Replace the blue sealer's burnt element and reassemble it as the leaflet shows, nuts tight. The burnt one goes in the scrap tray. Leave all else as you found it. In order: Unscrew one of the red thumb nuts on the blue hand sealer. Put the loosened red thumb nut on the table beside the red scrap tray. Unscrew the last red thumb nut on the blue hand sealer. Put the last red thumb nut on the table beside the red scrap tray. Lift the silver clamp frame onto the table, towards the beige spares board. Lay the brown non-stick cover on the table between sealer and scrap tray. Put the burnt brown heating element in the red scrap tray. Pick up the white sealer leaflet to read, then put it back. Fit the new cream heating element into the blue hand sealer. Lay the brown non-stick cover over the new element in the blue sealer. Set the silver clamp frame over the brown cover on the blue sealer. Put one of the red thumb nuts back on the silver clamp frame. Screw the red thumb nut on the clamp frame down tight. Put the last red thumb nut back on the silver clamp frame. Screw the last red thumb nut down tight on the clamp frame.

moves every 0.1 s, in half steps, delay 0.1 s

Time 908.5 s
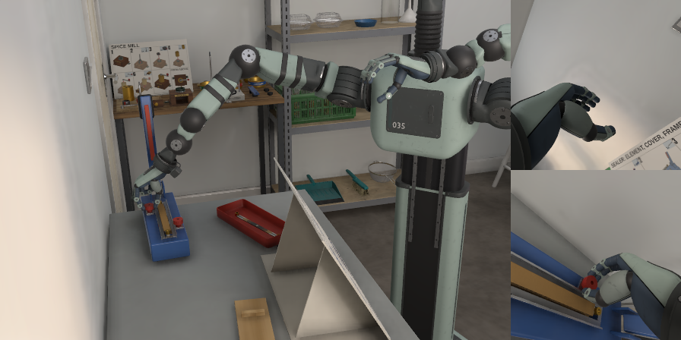C522 R419667610500600500400500508018t512523604i520554605m506554604r492534552e490579644 L557576548427564477561577521049t512492604i517430605m504430605r489429602e676551549

R503496503500570502500
R503496503500540502500t503521493i498491497r500500498
hold
R503496503500502500500
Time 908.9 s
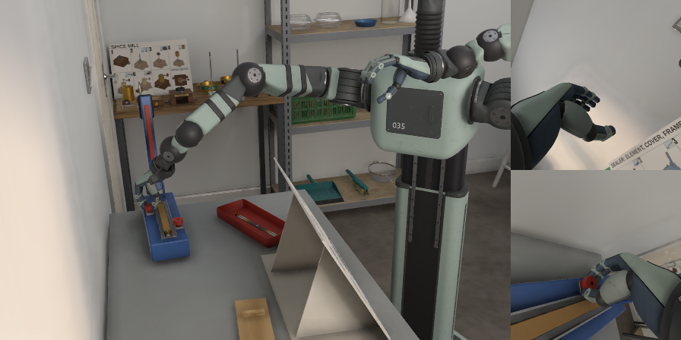C522 R420667610500600500417500555018t512523604i520553605m505553604r492534550e492587628 L557576547427564477561577521049t512492604i517430605m504430605r489429602e676551549

Ri499490497r500501498
hold
Rt503516495i499492498m500494498r500500499
Rt501505499i499498499m500498499r500499501
R503496503500494500500t500499500i499500500m500501500
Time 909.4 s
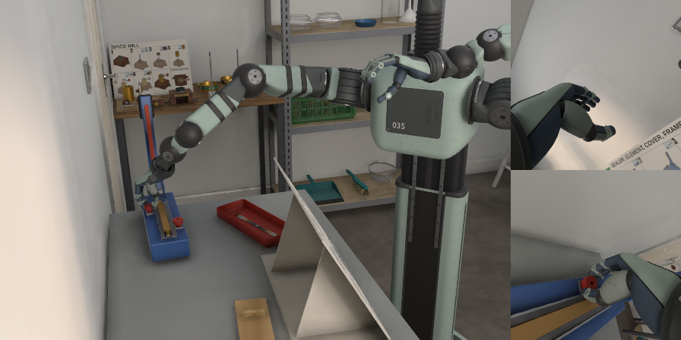C522 R420667610500600500417500556018t512523604i520554605m505553604r492535547e492587627 L557576548427564477561577521049t512492604i517430605m504430605r489429602e676551549

R503496503500482500500i499501500
R502498501500466500500m500501500
R502498501500444500500t499500500i500501500m500501500
R502498501500424498500t499498500i500503500m500503500
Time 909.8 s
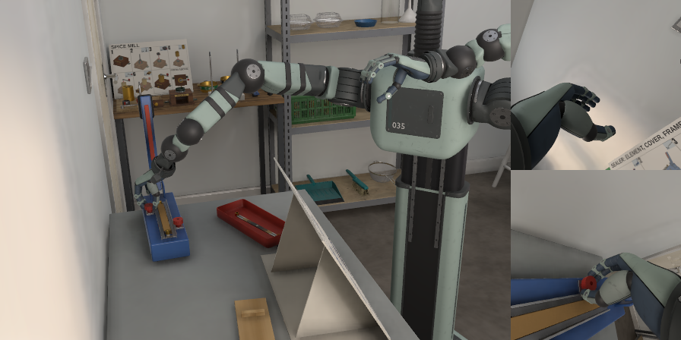C522 R419667610500600500411500545022t512520604i519555605m505555605r492534548e491584632 L557576548427564477561577521049t512492604i517430605m504430605r489429602e676551549

R502498501500410498500t499496500i500505500m500505500r500500502
R502498500498404499500t500497500r500500504
R503498497498406500500i500503500m500503501r500499505
R503498497498410500500t501500500m500502501r500500504
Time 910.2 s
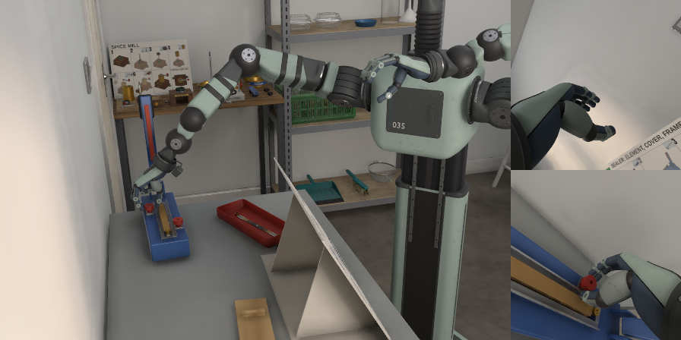C522 R419667611500600501401500485030t512517604i519560605m505559605r492534550e490578650 L557576548427564477561577521049t512492604i517430605m504430605r489429602e676551549

R503498497498408499500r500500503
R502496501498410500500
R503496503500442500500
R502496501500478500500
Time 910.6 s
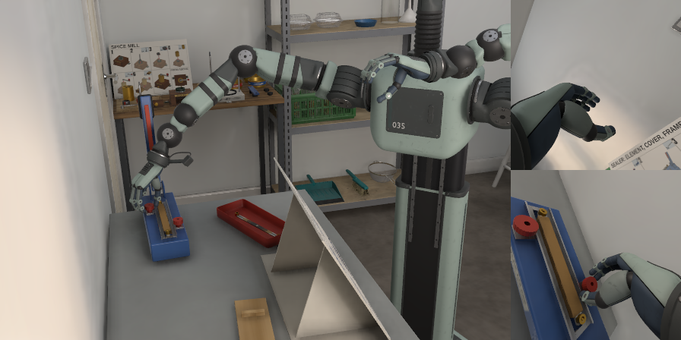C522 R419667610500600500431500427031t512517604i519561605m505561606r492533555e489581658 L557576548427564477561577521049t512492604i517430605m504430605r489429602e676551549

hold
hold
hold
hold
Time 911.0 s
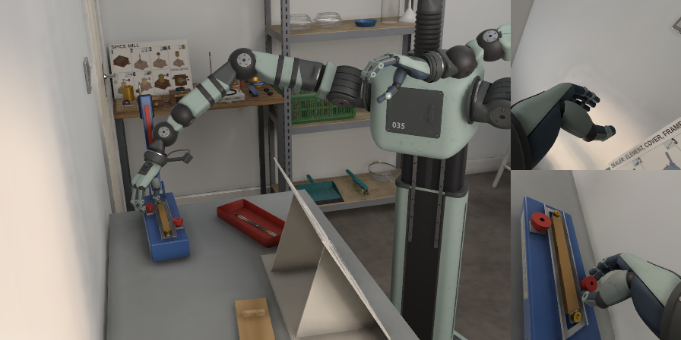C522 R419667610500600500439500421031t512517604i519561605m505561606r492533555e488583658 L557576548427564477561577521049t512492604i517430605m504430605r489429602e676551549

Rt500503500i500496500m500496500
R502498501500502500500t500505500i500495500m500495500
R502498501500504500500i500495500m500494500
R504496501500506500500t500504500i500496500
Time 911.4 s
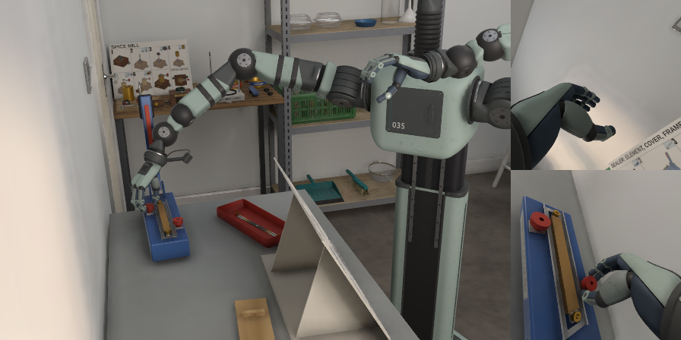C522 R419667610500600500438500421026t512520604i519558605m505558606r492533555e488583658 L557576548427564477561577521049t512492604i517430605m504430605r489429602e676551549

R504496501500518500500i500498499m500498499
R502498500500534500500t501511497i500495498m500495497r500501499e502492501
R502498500500562502500t502519494i499491497m500491496r500500497
R504496501500586502500t503518494m500493497
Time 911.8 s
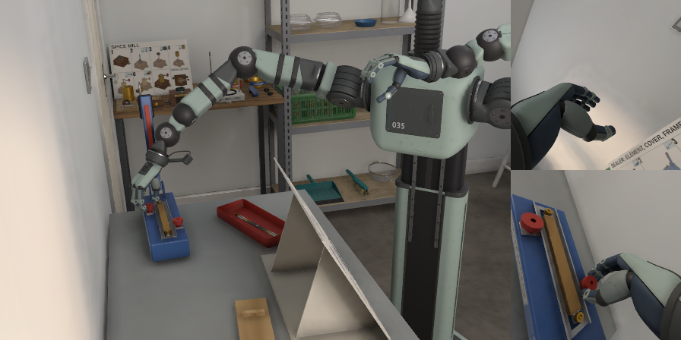C522 R419667611501600500428501431020t512522604i520555605m505554605r492534555e489581659 L557576548427564477561577521049t512492604i517430605m504430605r489429602e676551549

R504496499500596502500t504519493i499491497m500492497r500500498
R502496500500600502500t504519493i498490497r500500498
R502496500500602502500r500500498
R502494500502600501500r500500498
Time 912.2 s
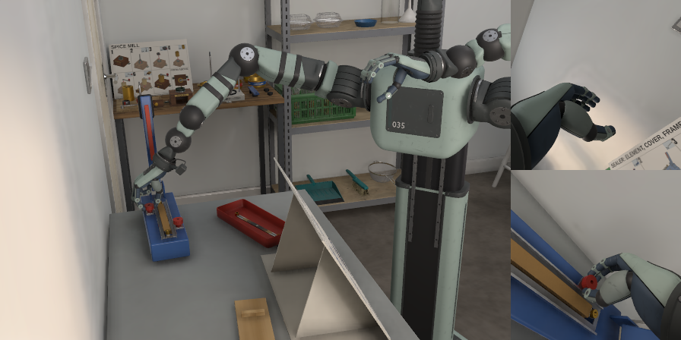C522 R419667611500600500401500490018t511523604i520555605m505554604r492534552e489578649 L557576548427564477561577521049t512492604i517430605m504430605r489429602e676551549

R502494501502588501500
R502496501500572502500t504520493r500500498
R502494501500542502500
R502494501500516502500
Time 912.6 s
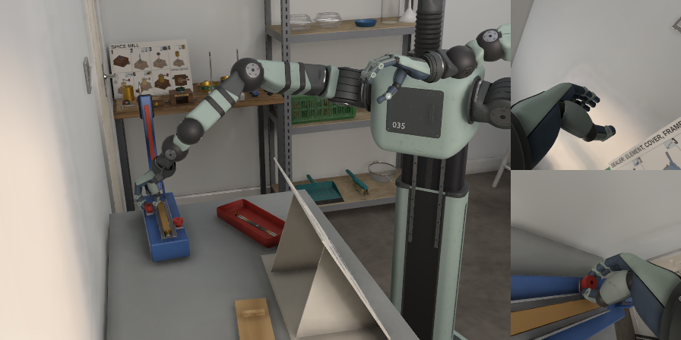C522 R420667610500600500414500550018t512523604i519554605m505553604r492534549e491586630 L557576547427564477561577521049t512492604i517430605m504430605r489429602e676551549

Rr500501499
hold
Rt503515496i499493498m500494498
R500496502500498500500t501505499i500498499m500498499
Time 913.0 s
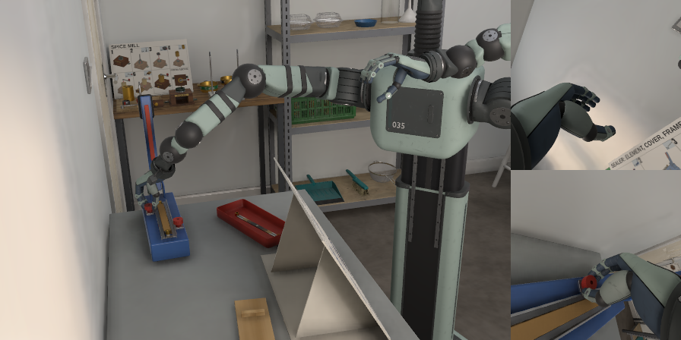C522 R420667610500600500417500556018t512523604i519554605m505553604r492535548e492587627 L557576548427564477561577521049t512492604i517430605m504430605r489429602e676551549

R500496502500494500500t500499500i500501500m500501500r500499501
R502496501500482500500
R502496501500466500500i500501500m500501500
R502498501498444499500t500500499i500501500m500501500
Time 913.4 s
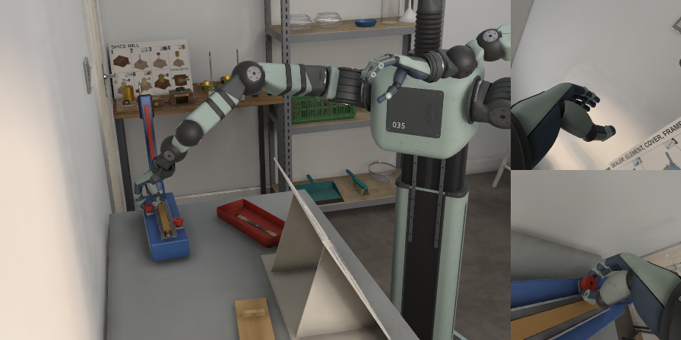C522 R420667610500600501412500548022t512520604i519556605m505555605r492534549e492586629 L557576548427564477561577521049t512492604i517430605m504430605r489429602e676551549

R502498501498424499500t500498500i500503500m500503500
R502498501498412499500t500497500i500504500m500504500
R502500500500406500500t500497500i500502500
R504500499500406500500t500498500i500502500m500503500r500500502
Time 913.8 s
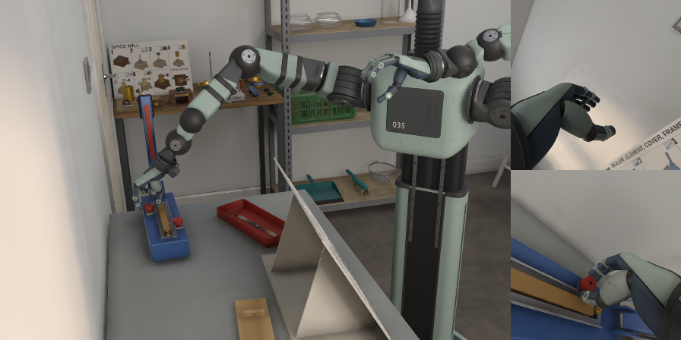C522 R419667611500600500400500495028t512518604i519559605m505558605r492534549e490579645 L557576548427564477561577521049t512492604i517430605m504430605r489429602e676551549

R504498499498408500500r500500504
R504498499498406499500m500502500r500500505
R502496501498410500500t501500501i500501501r500500504
R503498503500442500500
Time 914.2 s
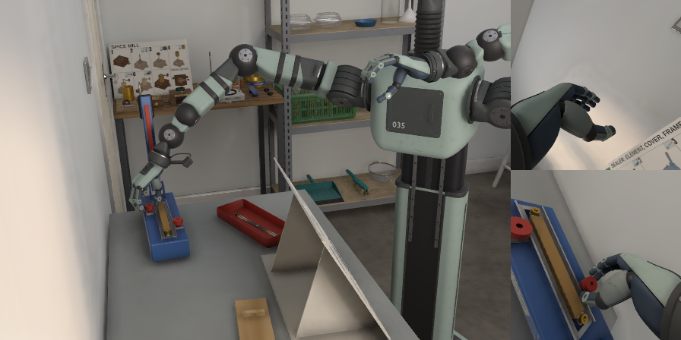C522 R419667610500600500426500433031t512517604i519560605m505561605r492534553e489580658 L557576548427564477561577521049t512492604i517430605m504430605r489429602e676551549

R503498503500478500500
R504496499r500500501
hold
hold
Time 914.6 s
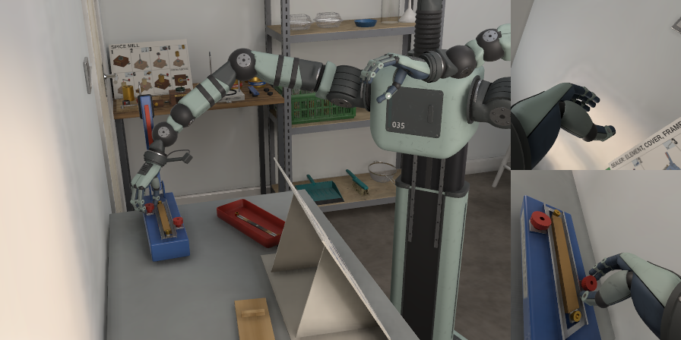C522 R419667611500600500439500421032t513517605i519561606m505561605r492534555e488583659 L557576548427564477561577521049t512492604i517430605m504430605r489429602e676551549

hold
Rt500505500i500495500m500497501
R502498501500502500500t500506500i500493500m500496501
R504498501500504500500t500506499m500495500
R504496499500506500500t500501499i500498499m500499499
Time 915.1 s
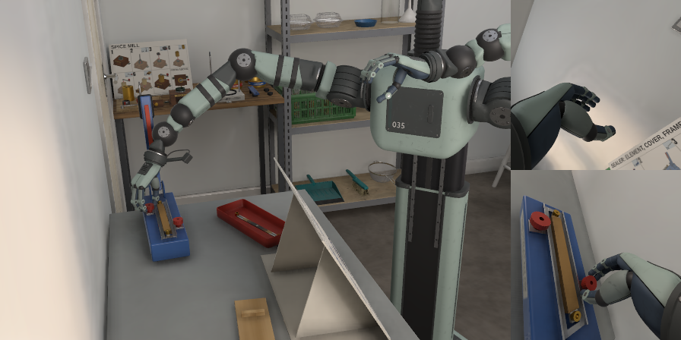C522 R419667611500600500438500421025t513520605i519557606m505559606r492534555e488583659 L557576548427564477561577521049t512492604i517430605m504430605r489429602e676551549

R504496499500518500500t501509497i500495498m500497498r500500499
R502498500500534500500t502517495i499491497m500494497r500500498e504490499
R502498500500562500500t503523493i499489497m500491497r500500497
R502496501500586502500
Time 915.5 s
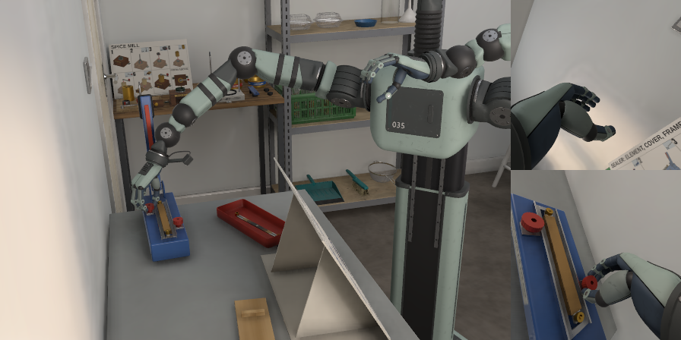C522 R419667611500600500428500430020t512522604i520554605m505555604r492534554e489581659 L557576548427564477561577521049t512492604i517430605m504430605r489429602e676551549

R502496501500598502500i498489497r500500498
R502496500500600502500r500500498
R500496502502602501500r500500498
R500496502502602501500i498489496r500500498
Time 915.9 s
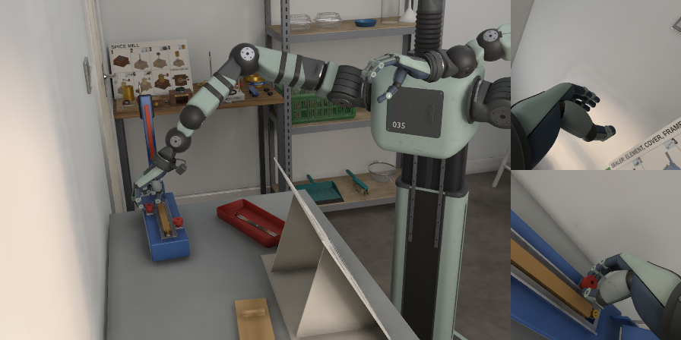C522 R419667610500600500401500489018t511524604i520554605m505555604r492534551e489578649 L557576548427564477561577521049t512492604i517430605m504430605r489429602e676551549

R501496504502590501500
R503496503500572502500r500501498
R503496503500542502500
R503496503500516502500
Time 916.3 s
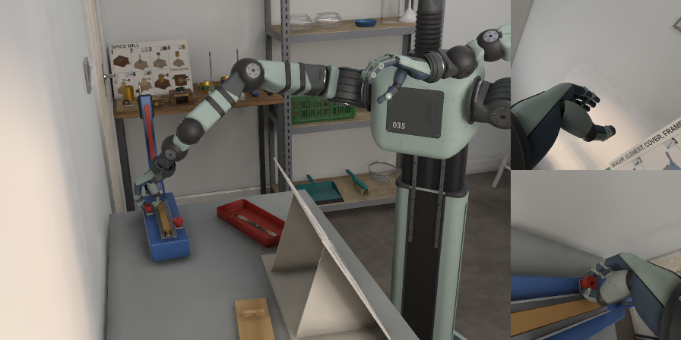C522 R420667610500600500413500550018t511523604i520554605m505554604r492534549e491586630 L557576547427564477561577521049t512492604i517430605m504430605r489429602e676551549

Rt506521492r500501499
hold
Rt504516495i499492498m500495498
R501496504500498500500t500505499i499497499m500498499
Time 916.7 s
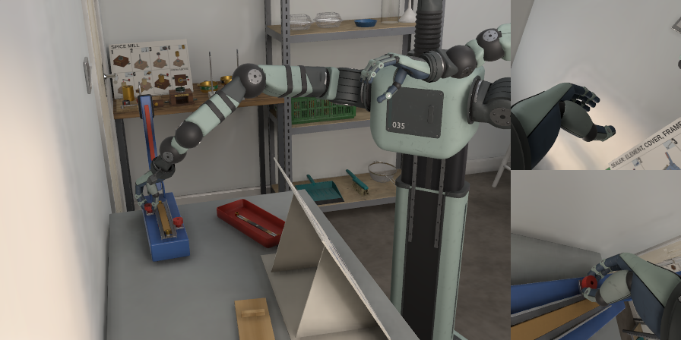C522 R420667610500600500417500556018t513523604i520554605m505554604r492535548e492587627 L557576548427564477561577521049t512492604i517430605m504430605r489429602e676551549

R501496504500494500500t498500500i499500500m500501500r500499501
R501496504500482500500t499500500i500501500
R502498501500466500500t499500500m500501500
R502498501500444500500t499500500i500501500m500501500
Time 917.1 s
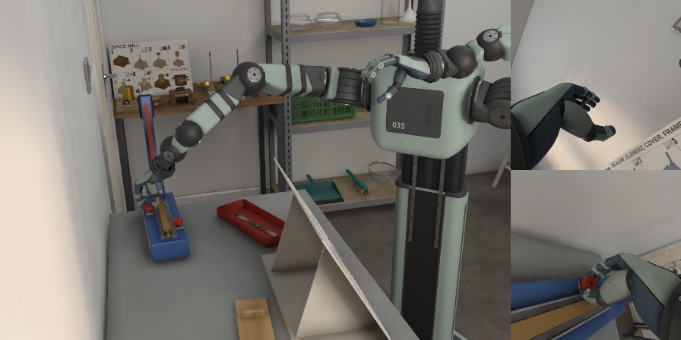C522 R420667610500600500414500551022t512521605i520555605m505555604r492535548e492586630 L557576548427564477561577521049t512492604i517430605m504430605r489429602e676551549

R502498501500424500500t499498500i500503500m500503500
R502498501498410499500t500496499i500505499m500505500r500500502
R502498500498406499500i500504500m500504501r500499504e491490593
R502498500498406499500t501498500i500503500m500503501r500499505
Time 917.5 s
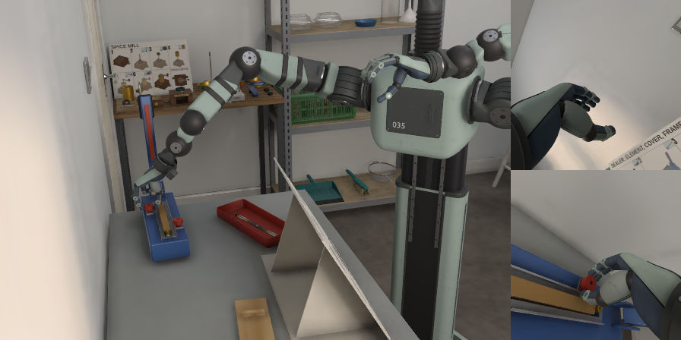C522 R419667611500600500400500502027t511519604i520558605m505558604r492534549e490578645 L557576548427564477561577521049t512492604i517430605m504430605r489429602e676551549

R504498499498408500500r500500504
R504498499498408500500r500500503
R502498500500410500500t501501500
R502496501500442500500
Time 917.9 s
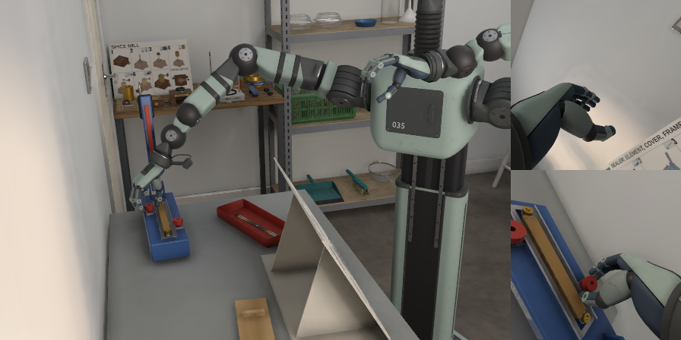C522 R419667610500600500421500439032t512516604i520561605m505561605r492534554e489580659 L557576548427564477561577521049t512492604i517430605m504430605r489429602e676551549

R502496501500478500500
R504496501498496500500
hold
hold
